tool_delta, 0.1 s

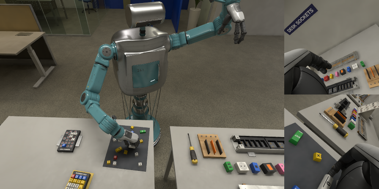R -54 788 430, 0 100 0, 99 0 -12, 16, tips 15 25 124, 15 70 125, 7 44 68. L 423 289 735, 0 100 0, -35 0 94, 96, tips 15 12 123, 21 -106 124, 4 -106 125. Base. Camera 819, 0 68 73, 100 0 0

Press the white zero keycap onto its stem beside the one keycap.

R503473482500500500486t501511498i501490498m500500498 L500500500 B500500500
